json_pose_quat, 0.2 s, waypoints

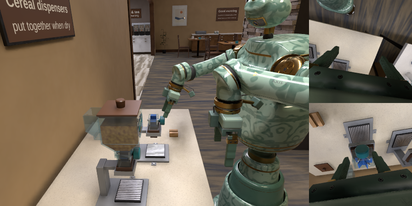R 491 -4 976, 36 3 -93, -9 100 0, 61. L 324 391 1038, 0 0 -100, 0 100 0, 110. Base. Camera 484 886 1375, 6 -93 -37, -100 -5 -3
{"right": {"position": [0.491, -0.004, 0.976], "rotation": [0.185, -0.043, 0.982, 0.007], "gripper": 0.061}, "left": {"position": [0.324, 0.391, 1.038], "rotation": [0.002, 0.000, -1.000, 0.000], "gripper": 0.110}, "base": [0.000, 0.000, 0.000]}

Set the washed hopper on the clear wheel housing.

{"right": {"position": [0.503, -0.030, 0.988], "rotation": [0.184, -0.120, 0.975, 0.026], "gripper": 0.030}, "left": {"position": [0.325, 0.391, 1.038]}}
